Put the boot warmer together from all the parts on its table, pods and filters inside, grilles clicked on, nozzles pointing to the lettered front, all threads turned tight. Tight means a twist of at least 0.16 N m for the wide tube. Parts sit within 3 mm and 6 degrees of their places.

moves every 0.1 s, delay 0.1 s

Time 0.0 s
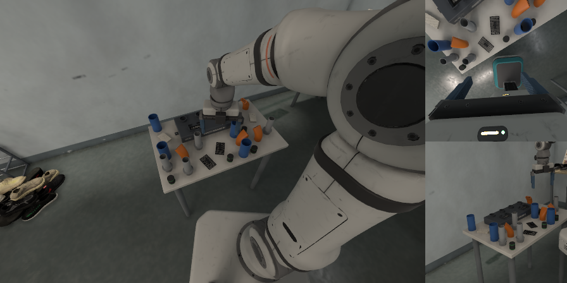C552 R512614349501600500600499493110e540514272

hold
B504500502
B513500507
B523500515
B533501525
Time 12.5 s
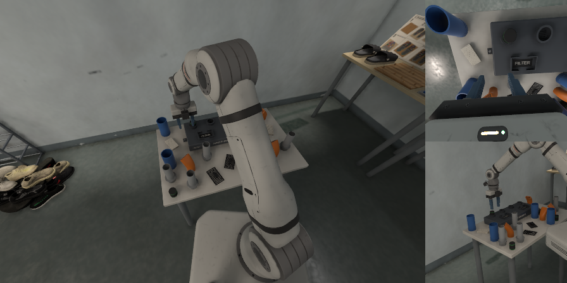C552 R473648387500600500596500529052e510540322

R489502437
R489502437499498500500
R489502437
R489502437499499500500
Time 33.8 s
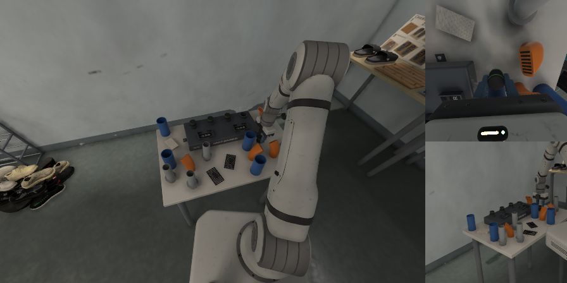C552 R571673389500600499530500405034e558544333

R500488500
R500495500
hold
hold
R496488510500486500500
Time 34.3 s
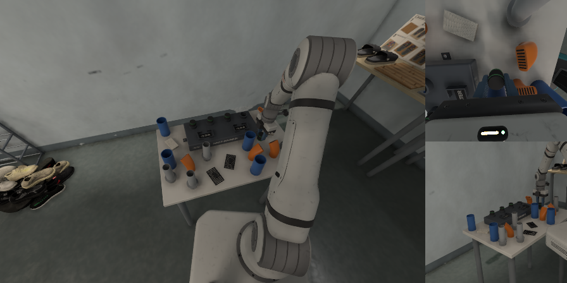C552 R571669389500600499530499405034e558541330

R491476522500471500500
R485475538500461500500
R481481549500456500500
R478488555500453500500
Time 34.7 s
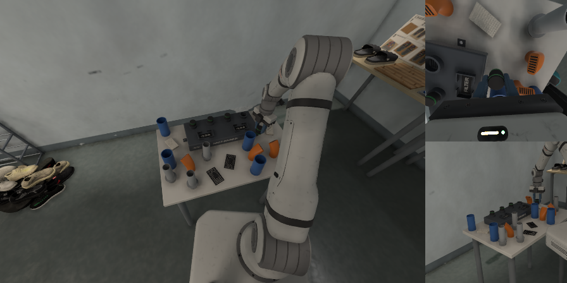C552 R567661398500600499562499422033e555542331

R478492556500452500500
R478496556501452500500
R479502554501453501500
R483511542501460500500
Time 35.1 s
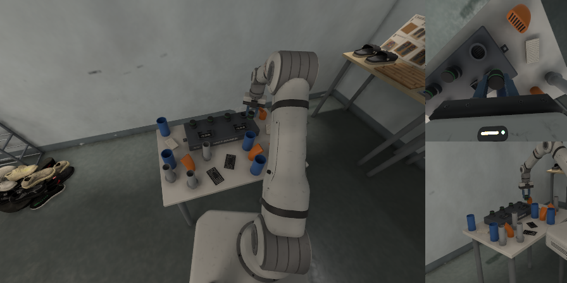C552 R558657422501600498598499480033e550554342

R489517528501469500500
R495512514501482500500
R499504505
R500500500
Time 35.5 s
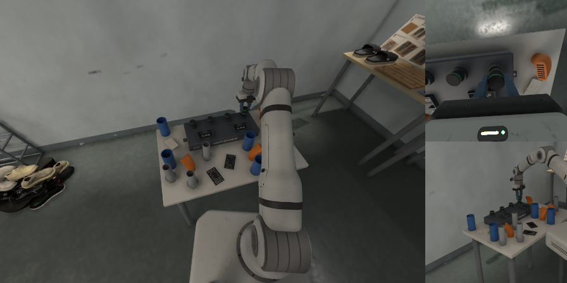C552 R553662435501600498597500526034e548568351

hold
hold
R500501500
R500503500
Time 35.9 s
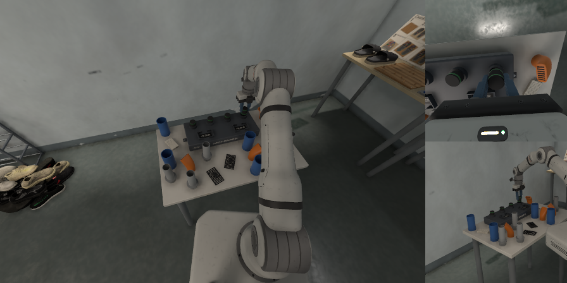C552 R553663435501600499596499527034e548568351

R499505499499500500500
R499505499
R500505500
R500505500
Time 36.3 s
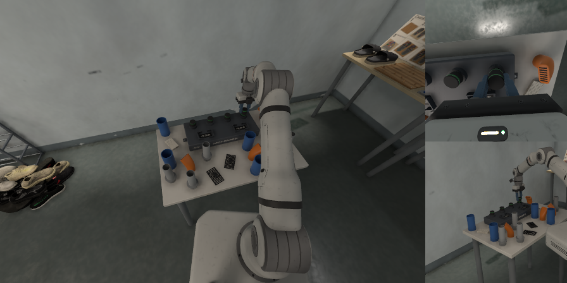C552 R553665435501600498596500527034e548569352

R500505499
R500506499
R500506500
R500505500
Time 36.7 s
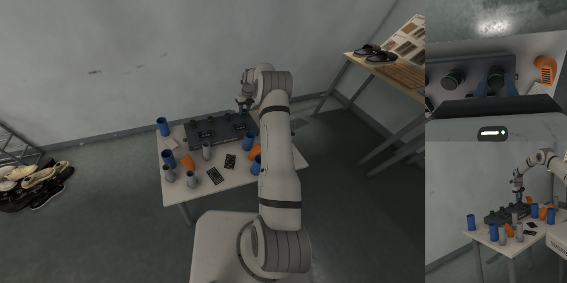C552 R553667435501600498596500527034e548570352

R500505500
R500505500
hold
R500501500500500500513
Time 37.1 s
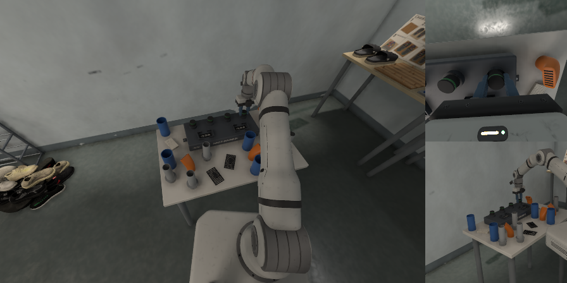C552 R553669435501600498596500527034e548571353

hold
hold
hold
hold
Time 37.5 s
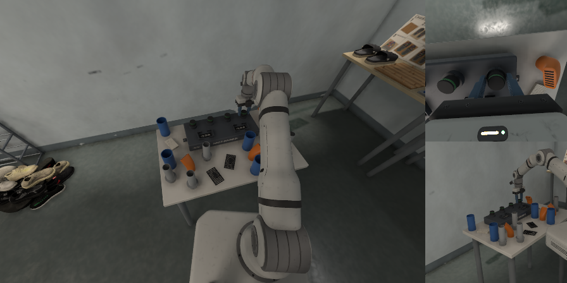C552 R553669435501600498596500527047e548571353

hold
R501479499500502500500
R505460498500504500515
R518459492501507500500
R532477486500510500500
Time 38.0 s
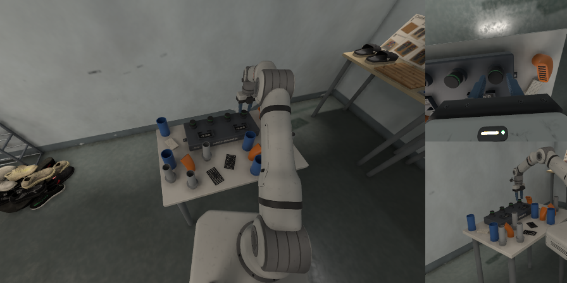C552 R554661435501600498597500524047e548567351

R547500481500513500500
R556518476500514500500
R558530474500515500500
R555534476500515500500
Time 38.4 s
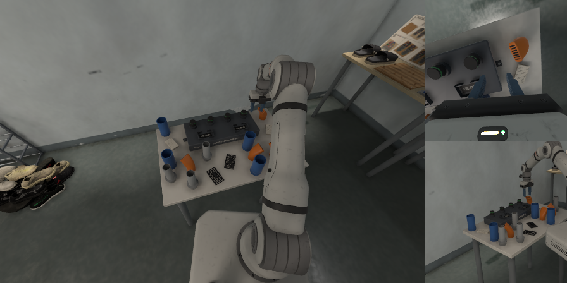C552 R572659427500600499600500507047e557560346

R546535480500513500500
R535532484500511499500
R519519491500506499500
R506506497
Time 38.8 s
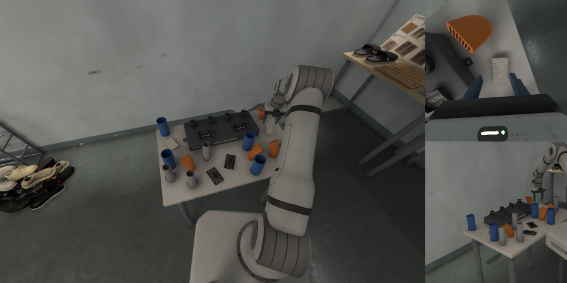C552 R591674418500600499599500487062e568564345

hold
hold
R500515500
R499529500
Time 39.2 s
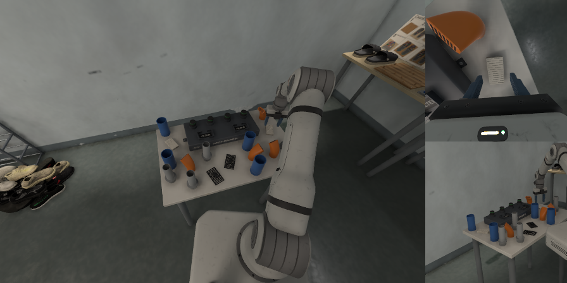C552 R593675417500600499599499485062e569565345

R499530500
R500520500
R500509500
R500503500
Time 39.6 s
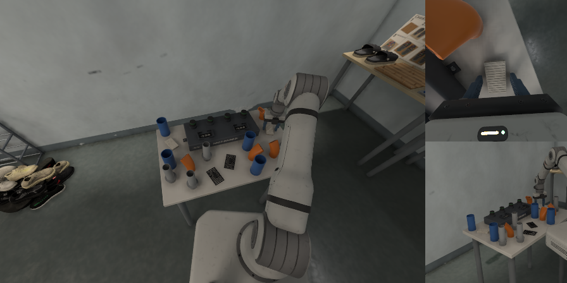C552 R593686417500600499599499486062e570571349

hold
R500499499500500500472
hold
hold
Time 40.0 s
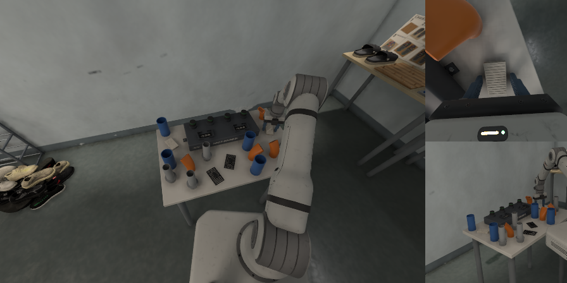C552 R593687417501600499599499486061e570571349

hold
hold
R500500500
R500499500
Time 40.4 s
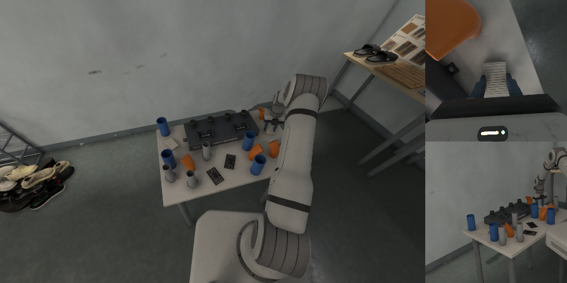C552 R593687417501600499599499486043e570571349

R500493500
R500486500
R500478500
R500474500
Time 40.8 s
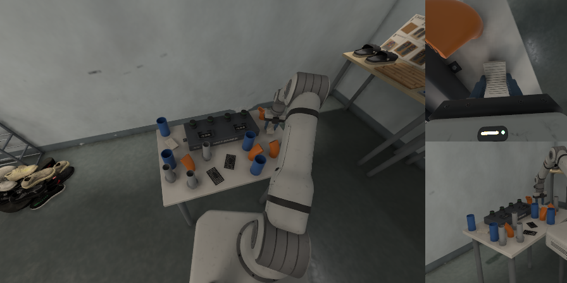C552 R593683417501600499599499486043e570570348

R500475500
R500479500
R500487500
hold
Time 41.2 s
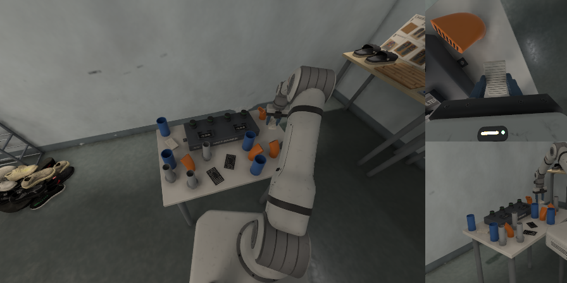C552 R593673418501600499599499486043e569564345

hold
hold
R490488499500510500500
R478476497500521500500
R462474494500530500500
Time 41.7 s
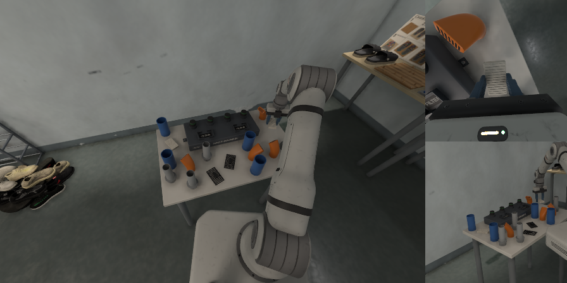C552 R591671417500600499598499480043e568562344

R450481492500534500500
R443487492500536500500
R441490491500537501500
R442495490500537501500
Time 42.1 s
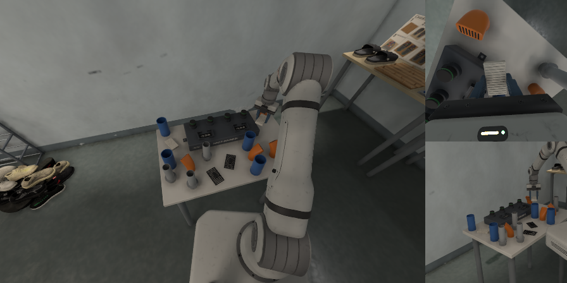C552 R572663415501600499578499437043e557552340

R445501491500535501500
R457510493500530500500
R472517495500523500500
R487514498500513501500
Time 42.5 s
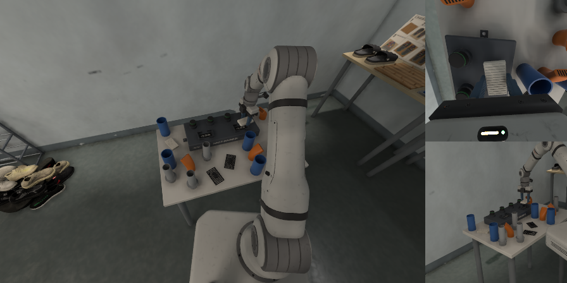C552 R550663411501600499538499407043e546549338

R496505500500505501500
hold
hold
hold
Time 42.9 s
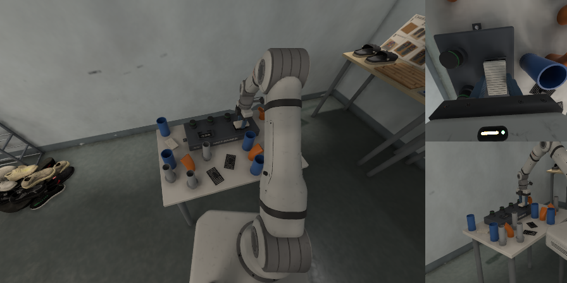C552 R546667411500600499526499404043e545550339

R500501499
R500503499500499499500
R499505499
R499505499
R500505499
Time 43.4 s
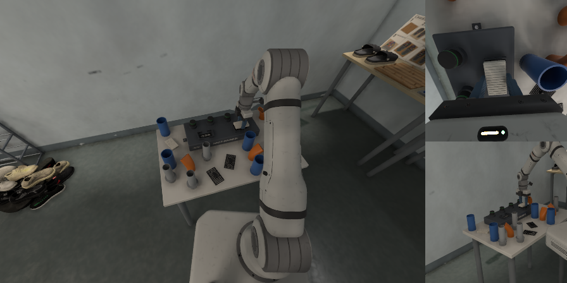C552 R546668411501600499527499404043e544550340

R500505500
R500505500
R500505500
R500505500
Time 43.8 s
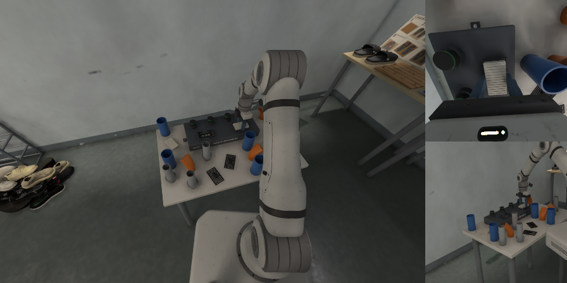C552 R546670411501600499527499404043e544552341

R500504500
R500504500
R500504500
R500503500
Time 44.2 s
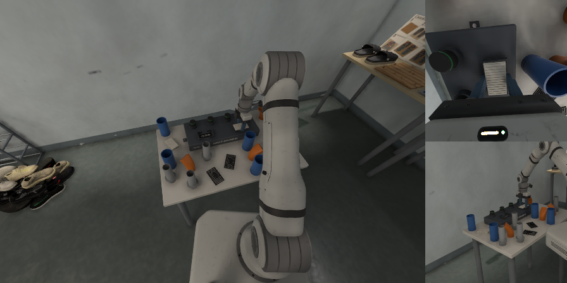C552 R546672411501600499527499404043e544553342

R500501500500500500511
hold
hold
hold
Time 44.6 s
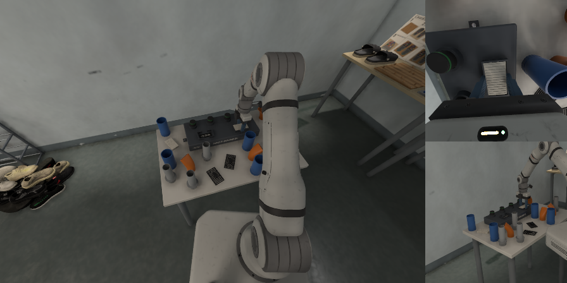C552 R546673411501600499527499404045e544553342

hold
hold
R498480499500494500507
R495460499500486500500
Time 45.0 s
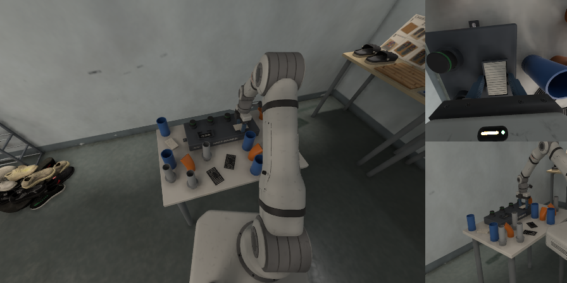C552 R546673410501600499528499404058e544553342

R483448496500477500500
R468450493500471501500
R452465491500467501500
R441482488499467500500
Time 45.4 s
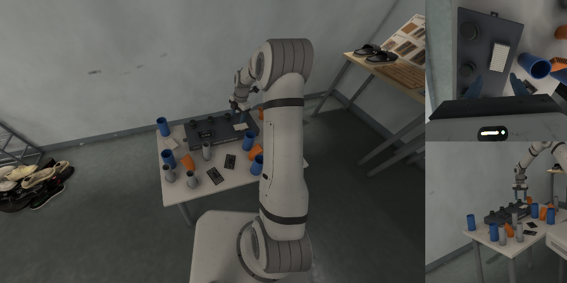C552 R536652409500600500560500420061e541543333

R435499487499467500500
R434509487500467500500
R436515487500467501500
R436519487500467501500
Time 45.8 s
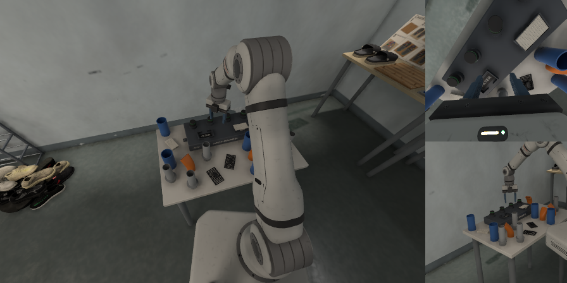C552 R509652403501600499591499459061e528541330

R436520487500467501500
R436520487500467500500
R437520487500467500500
R437521487500466501500
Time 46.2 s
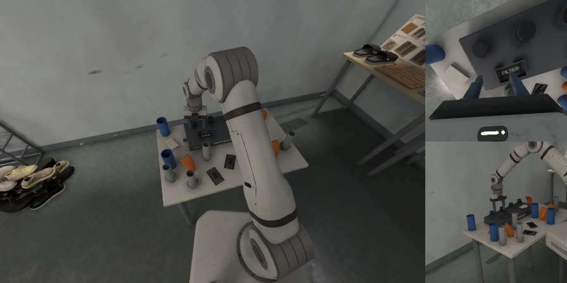C552 R482661398501600499600499507061e513547331

R438522487500467501500
R440523487500468501500
R448524489500471501500
R460522491500477501500
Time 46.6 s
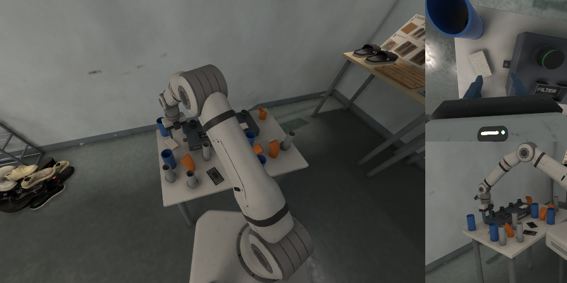C552 R456670393501600499585500553061e498557331

R478513495500487501500
R492504499
hold
R501500500500500500500
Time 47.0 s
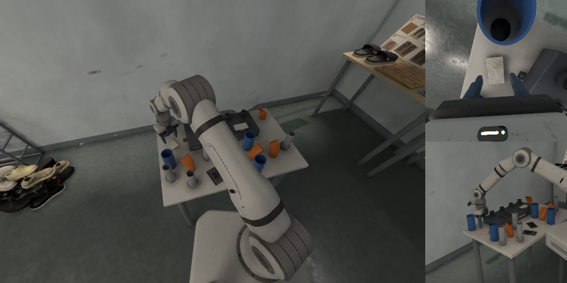C552 R447675392501600499575500566061e491563331

R501502500
R500515500
R499528500
R499529500
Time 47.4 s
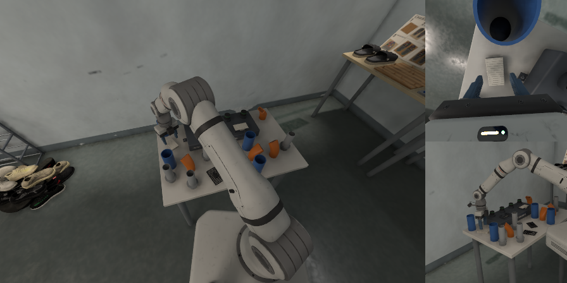C552 R447680392501600499575500566061e491565332

R500520500
R500509500
R500503500
hold
